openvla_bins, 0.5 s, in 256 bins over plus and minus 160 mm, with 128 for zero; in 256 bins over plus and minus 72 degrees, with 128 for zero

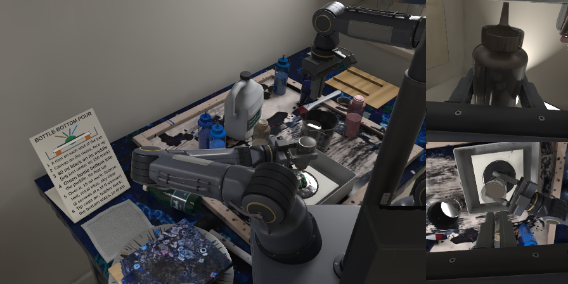R 291 -136 1205, 0 76 65, -77 41 -49, 7. L 304 24 1346, 98 -13 15, -20 -63 75, 54. Base. Camera 1854, 0 -76 -64

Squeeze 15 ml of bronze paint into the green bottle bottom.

128 128 128 128 128 128 0 128 128 128 128 128 128 118 128 128 128
